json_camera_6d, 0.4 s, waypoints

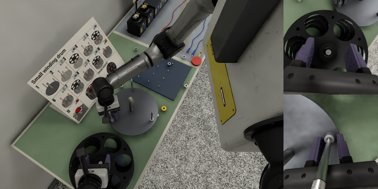R -140 102 878, 10 73 68, -96 25 -13, 27. L -158 237 674, -2 -30 95, 100 -3 1, 64. Base. Camera 880, -1 -46 -89
{"right": {"position": [-0.140, 0.102, 0.878], "rotation": [0.262, 0.639, -0.723, -0.960, 0.252, -0.125], "gripper": 0.027}, "left": {"position": [-0.158, 0.237, 0.674], "rotation": [-0.021, -0.954, -0.299, 1.000, -0.026, 0.013], "gripper": 0.064}, "base": [0.000, 0.000, 0.000]}

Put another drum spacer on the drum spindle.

{"right": {"position": [-0.141, 0.070, 0.861], "rotation": [0.255, 0.643, -0.722, -0.961, 0.248, -0.119], "gripper": 0.034}, "left": {"position": [-0.158, 0.237, 0.673], "rotation": [-0.019, -0.955, -0.295, 1.000, -0.023, 0.009], "gripper": 0.064}, "base": [0.000, 0.000, 0.000]}
